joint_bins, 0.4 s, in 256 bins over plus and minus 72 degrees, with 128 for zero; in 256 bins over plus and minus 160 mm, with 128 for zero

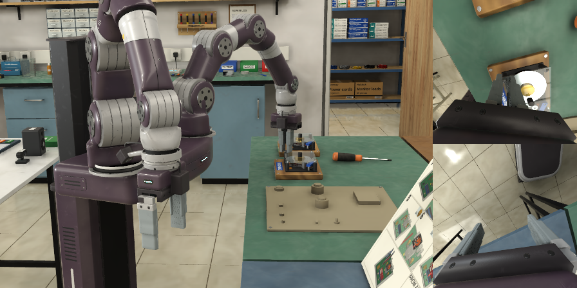R joints 41 1 30 114 0 34 -41, 285 -381 139, 0 0 -100, 0 100 0, 94. L joints 71 34 28 79 0 39 -167, 207 608 57, 0 0 -100, 99 -11 0, 15. Torso joints 678. Base. Camera 770 -1222 529, -40 89 -23, 91 41 -2

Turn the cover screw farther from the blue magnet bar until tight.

128 128 128 128 128 128 128 255 128 128 128 128 128 127 185 40 128 128 128 128
